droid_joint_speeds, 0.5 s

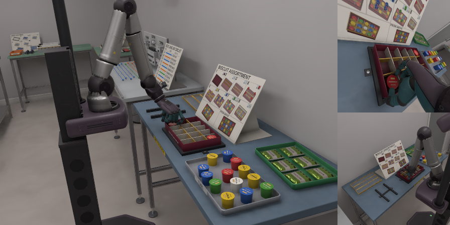R joints -10 26 -1 143 70 -28 -17, 368 -21 887, -2 5 -100, 71 -71 -5, 26, tips 16 19 106, 17 74 108, 6 45 64, -10 42 57, -21 41 52. Torso joints 711. Base. Camera -22 -1389 1460, 25 91 -34, 95 -29 -7

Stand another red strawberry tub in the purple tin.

[0.15, -0.30, -0.19, 0.01, 0.03, 0.25, -0.49, 0.71, 0.003, 0.000, 0.000, 0.000, 0.000, 0.000, 0.000, -0.001, 0.009, 0.001, 0.001, 0.006, -0.001, 0.000, 0.004, 0.000, 0.000, 0.000, 0.000]
